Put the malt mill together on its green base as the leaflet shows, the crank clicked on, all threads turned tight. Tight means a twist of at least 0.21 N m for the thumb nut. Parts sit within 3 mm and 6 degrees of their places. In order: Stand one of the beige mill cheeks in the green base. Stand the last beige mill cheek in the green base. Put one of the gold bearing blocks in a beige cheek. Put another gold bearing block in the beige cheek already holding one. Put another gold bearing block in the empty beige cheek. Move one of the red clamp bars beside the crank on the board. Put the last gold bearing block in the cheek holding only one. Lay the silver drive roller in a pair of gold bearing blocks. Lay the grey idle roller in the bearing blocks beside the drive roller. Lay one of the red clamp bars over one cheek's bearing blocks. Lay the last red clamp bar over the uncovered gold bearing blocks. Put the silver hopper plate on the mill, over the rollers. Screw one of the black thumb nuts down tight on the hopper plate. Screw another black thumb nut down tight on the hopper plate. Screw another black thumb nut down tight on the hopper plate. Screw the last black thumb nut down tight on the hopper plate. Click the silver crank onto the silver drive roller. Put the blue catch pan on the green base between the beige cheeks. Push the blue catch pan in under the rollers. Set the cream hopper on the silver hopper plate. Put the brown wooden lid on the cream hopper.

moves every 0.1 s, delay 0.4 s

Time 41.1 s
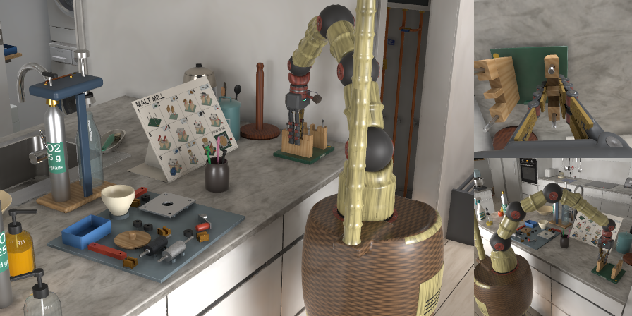C521 R560723887500600500444500417021e579599798

hold
R500499498
hold
hold
R500492499
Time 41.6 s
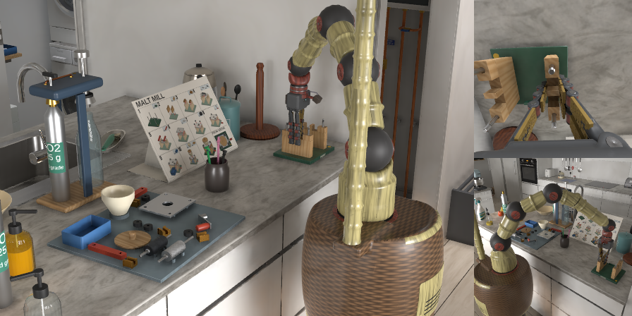C521 R560723887500600500444500417022e579600799

R500482499
R501467499
R501452498
R499441497
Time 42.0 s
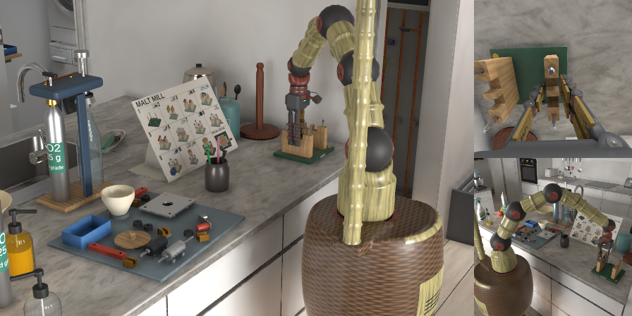C521 R560723887500600500444500417032e579600799

R496436494
R488445482500498500509
R477461465499495500500
R468478451499492500500
